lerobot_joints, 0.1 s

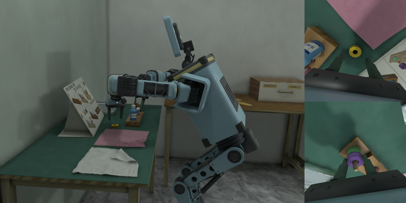R joints 119 43 -88 111 90 -72 -8, 504 -126 835, 8 30 -95, -97 26 0, 44. L joints 134 45 -104 107 94 -74 16, 527 197 842, 9 -10 -99, 70 71 -1, 64. Torso joints 316. Base. Camera -195 1658 1316, 31 -93 -22, -95 -32 3
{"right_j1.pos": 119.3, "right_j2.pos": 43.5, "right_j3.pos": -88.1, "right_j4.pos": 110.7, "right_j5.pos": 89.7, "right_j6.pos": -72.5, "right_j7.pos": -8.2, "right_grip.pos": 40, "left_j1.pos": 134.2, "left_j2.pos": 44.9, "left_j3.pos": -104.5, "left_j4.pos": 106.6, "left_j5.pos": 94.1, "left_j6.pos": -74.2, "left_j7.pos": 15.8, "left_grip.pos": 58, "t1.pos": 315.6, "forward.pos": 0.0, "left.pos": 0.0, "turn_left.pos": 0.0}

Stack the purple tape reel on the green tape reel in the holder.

{"right_j1.pos": 119.1, "right_j2.pos": 43.5, "right_j3.pos": -88.2, "right_j4.pos": 110.6, "right_j5.pos": 89.5, "right_j6.pos": -72.3, "right_j7.pos": -8.3, "right_grip.pos": 54, "left_j1.pos": 133.8, "left_j2.pos": 44.7, "left_j3.pos": -104.6, "left_j4.pos": 106.5, "left_j5.pos": 93.8, "left_j6.pos": -73.9, "left_j7.pos": 16.0, "left_grip.pos": 58, "t1.pos": 315.5, "forward.pos": 0.2, "left.pos": -0.2, "turn_left.pos": 0.0}
